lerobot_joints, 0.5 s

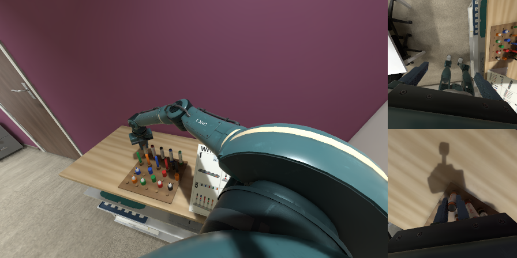R joints 83 24 -120 37 105 -55 37, 654 -326 91, 20 -8 -98, -39 -92 -1, 19. L joints 125 38 -97 105 -59 97 -113, 393 140 443, 0 0 -100, 0 -100 0, 110. Torso joints 480. Base. Head -52 36. Camera 83 -69 624, 50 -64 -59, -79 -62 0
{"right_j1.pos": 83.1, "right_j2.pos": 24.0, "right_j3.pos": -119.8, "right_j4.pos": 37.3, "right_j5.pos": 105.3, "right_j6.pos": -55.3, "right_j7.pos": 36.9, "right_grip.pos": 17, "left_j1.pos": 125.4, "left_j2.pos": 38.2, "left_j3.pos": -97.1, "left_j4.pos": 104.7, "left_j5.pos": -59.4, "left_j6.pos": 97.5, "left_j7.pos": -113.1, "left_grip.pos": 100, "t1.pos": 480.4, "forward.pos": 0.0, "left.pos": 0.0, "turn_left.pos": 0.0, "pan.pos": -52.0, "tilt.pos": 36.0}

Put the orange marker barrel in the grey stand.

{"right_j1.pos": 88.1, "right_j2.pos": 30.0, "right_j3.pos": -119.6, "right_j4.pos": 44.6, "right_j5.pos": 103.4, "right_j6.pos": -57.8, "right_j7.pos": 39.4, "right_grip.pos": 12, "left_j1.pos": 125.4, "left_j2.pos": 38.1, "left_j3.pos": -97.1, "left_j4.pos": 104.7, "left_j5.pos": -59.4, "left_j6.pos": 97.5, "left_j7.pos": -113.0, "left_grip.pos": 100, "t1.pos": 480.4, "forward.pos": 0.0, "left.pos": 0.1, "turn_left.pos": 0.0, "pan.pos": -52.0, "tilt.pos": 36.0}
